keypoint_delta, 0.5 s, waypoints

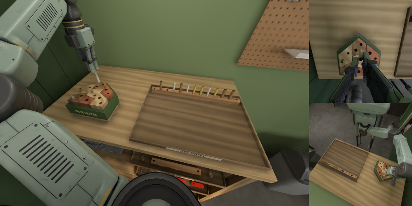R -276 249 475, 2 100 0, 98 -2 -22, 9. Base. Head 2 45. Camera 450, 0 70 71, 100 0 0

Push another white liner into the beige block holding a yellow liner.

R447506489505500497496500499 B500500500
